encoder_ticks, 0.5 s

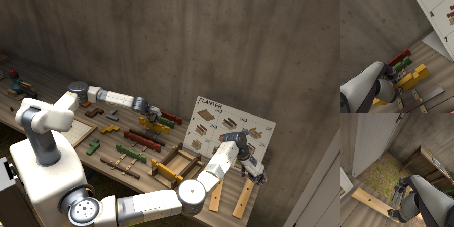R joints 89 27 -83 46 48 -90 84, 747 -362 996, 0 0 -100, 41 -91 0, 54, tips 15 12 124, 24 81 125, 6 81 125, -10 40 66, -22 39 59. L joints 85 44 -91 97 49 -78 81, 640 235 938, 1 0 -100, -92 -39 0, 8, tips 15 -34 124, 23 -58 126, 5 -57 125, -10 -40 59, -21 -40 53. Torso joints 675. Base. Camera -14 -735 1994, 47 60 -64, 80 -60 2
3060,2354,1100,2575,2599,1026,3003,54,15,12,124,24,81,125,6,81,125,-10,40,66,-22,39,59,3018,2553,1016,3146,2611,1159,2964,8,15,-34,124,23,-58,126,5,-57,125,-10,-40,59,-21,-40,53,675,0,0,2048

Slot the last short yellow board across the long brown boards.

3063,2354,1100,2575,2600,1023,3000,54,15,12,124,24,81,125,6,81,125,-10,40,66,-21,40,59,3064,2367,1030,3062,2645,1092,2979,0,17,-58,114,21,-44,120,5,-45,120,-11,-42,56,-21,-41,51,671,0,0,2048
